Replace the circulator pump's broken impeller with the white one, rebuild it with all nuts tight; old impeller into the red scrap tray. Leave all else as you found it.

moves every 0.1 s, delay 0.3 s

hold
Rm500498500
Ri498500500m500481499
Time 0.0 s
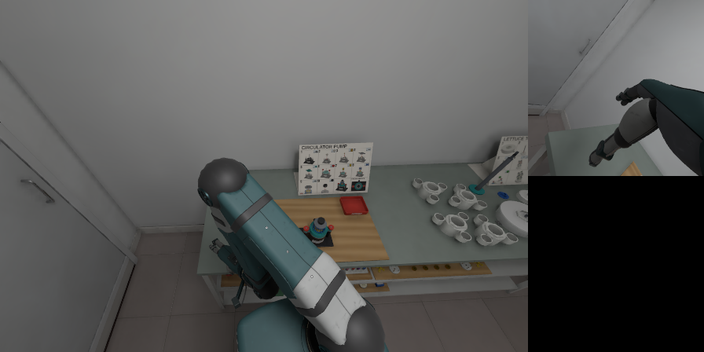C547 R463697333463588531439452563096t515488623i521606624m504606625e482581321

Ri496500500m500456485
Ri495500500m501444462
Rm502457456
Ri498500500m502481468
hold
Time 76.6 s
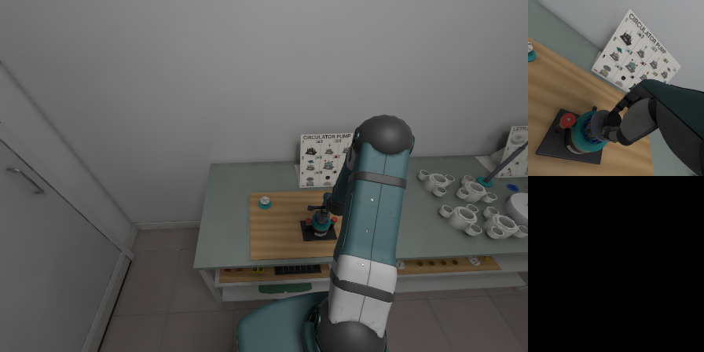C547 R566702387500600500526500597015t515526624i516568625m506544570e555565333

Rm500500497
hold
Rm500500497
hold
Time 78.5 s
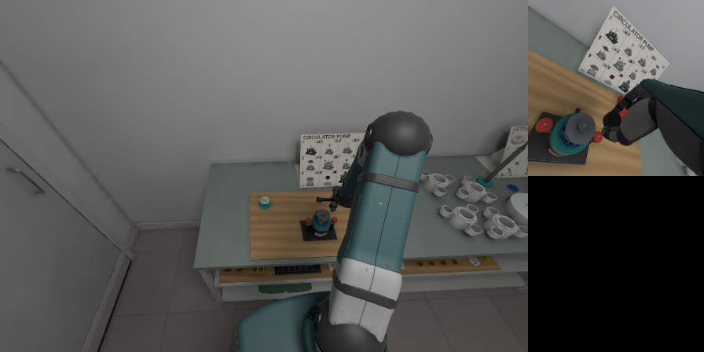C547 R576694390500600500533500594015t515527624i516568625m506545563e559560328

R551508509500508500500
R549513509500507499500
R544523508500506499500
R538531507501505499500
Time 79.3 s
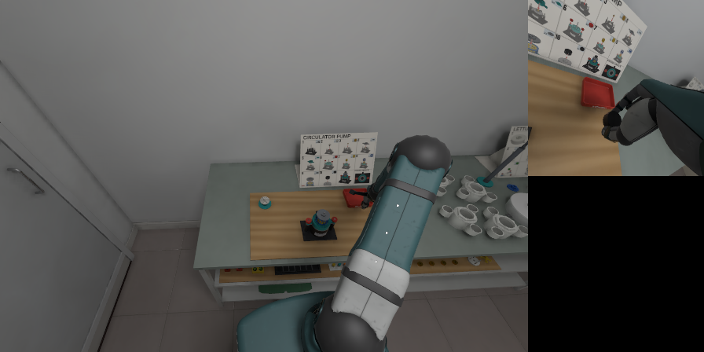C547 R615704398500600499553501585015t515527624i516568625m506545563e578577332

R502533500
R501522500
R500510500
hold
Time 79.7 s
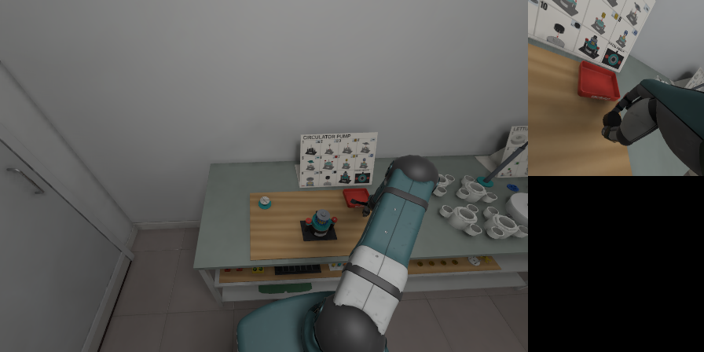C547 R621722399500600499556501583015t515527624i516568625m506545563e584594336

R499500500
hold
R500502500500500500500
R500508500
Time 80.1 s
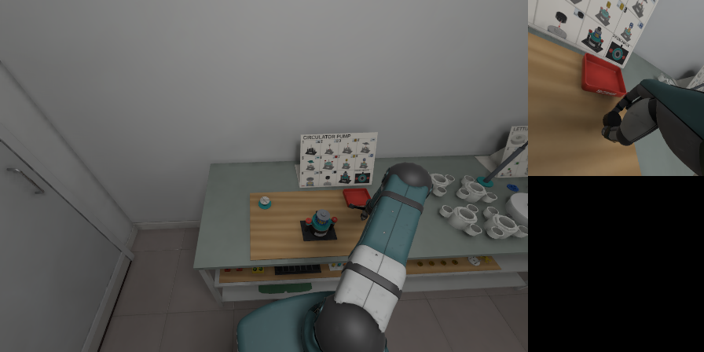C547 R622728399500600500556500583015t515527624i516568625m506545563e584599337

R500515500
R500520500
R500522500
R500518499
R500512499
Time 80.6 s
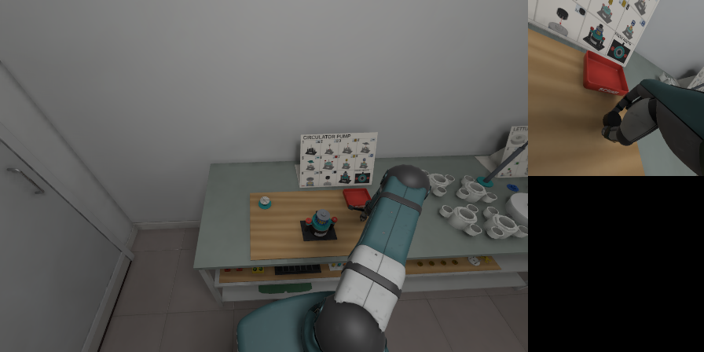C547 R622731399500600499556500583015t515527624i516568625m506545563e585602338

hold
hold
R500501500t501507499i500493499
Rt500502500i500498500
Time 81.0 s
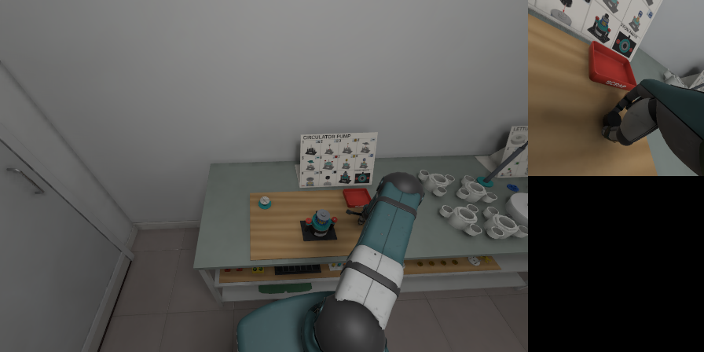C547 R622739399500600499556501583015t515527624i516568625m506545563e585609339

Rt500499500i500501500
Rt500497500i501503500
Rt500495500i500505500
Rt500491500i500509500m500499505
Ri499511500m500498507
Rt500495500i500510500m500498508
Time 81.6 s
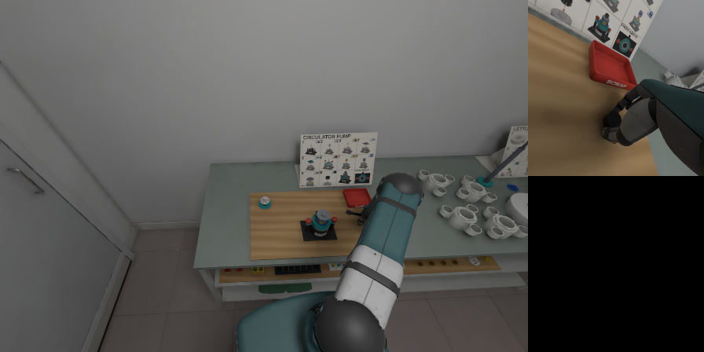C547 R622739399500600500556500583018t515524624i516569625m506545563e585609339

Ri500508500m500500506
Rm500501504
R500499500m500501503
R500490500i499498500
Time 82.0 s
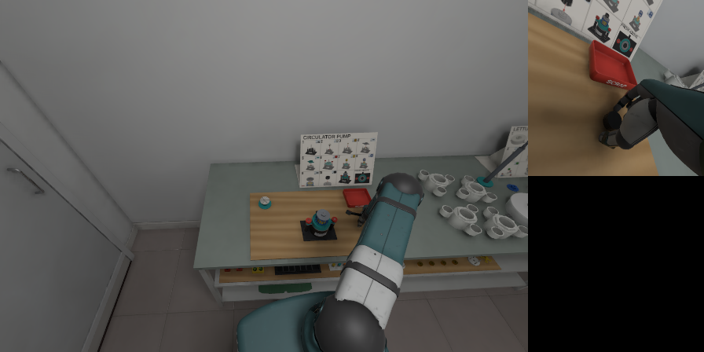C547 R622739399500600500556500583030t515516624i515579625m506542571e585609339

R501478501t500504500i500496500
R500465500t500508499i500492500m500500498
R500457500t500501500i500498500m499500500
R500454500t500503500i500495500m500500499
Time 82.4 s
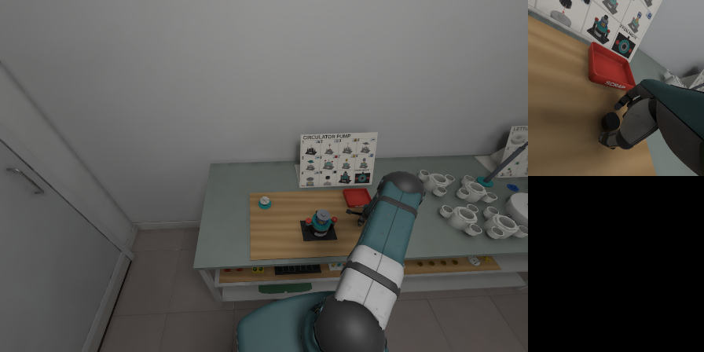C547 R622736399500600500556500583032t515516624i515582625m506544574e585607338

R500456500t500495500i500501500m500500501
R500465500t500496500
R500475500
R500488500
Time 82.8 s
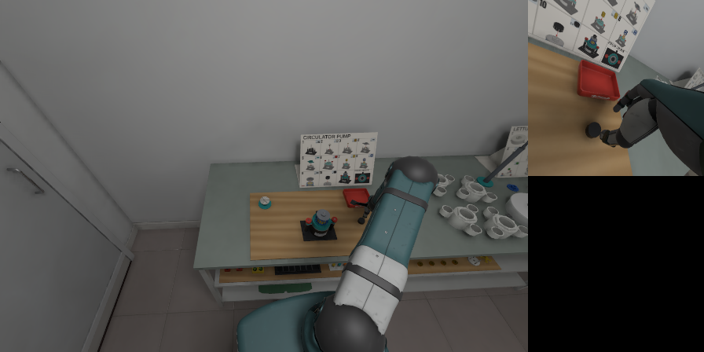C547 R622719399500600500556500583025t515520624i515576625m506543573e584593336

R500496501
hold
R500500500
hold
